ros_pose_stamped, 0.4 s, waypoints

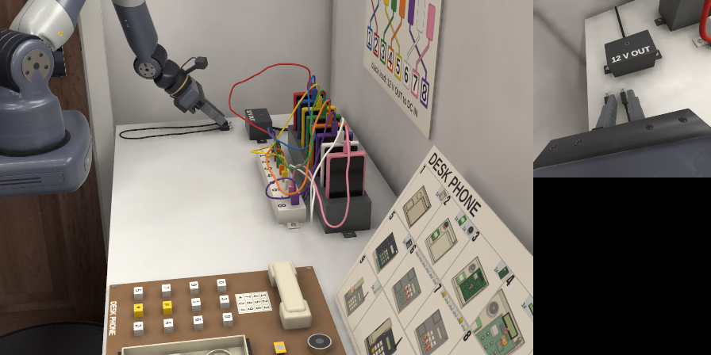R 479 256 835, 71 1 -71, 1 -100 -1, 21. Base. Camera 312 -1496 1535, 14 88 -44, 99 -17 -1
pose: {position: {x: 0.4791, y: 0.2556, z: 0.8352}, orientation: {x: -0.924, y: -0.002, z: -0.383, w: 0.006}}
gripper: {position: 0.0214}
base: {forward: 0.0000, left: 0.0000, turn_left: 0.000}

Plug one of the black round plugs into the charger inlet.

pose: {position: {x: 0.4794, y: 0.2544, z: 0.8197}, orientation: {x: -0.924, y: 0.000, z: -0.384, w: 0.004}}
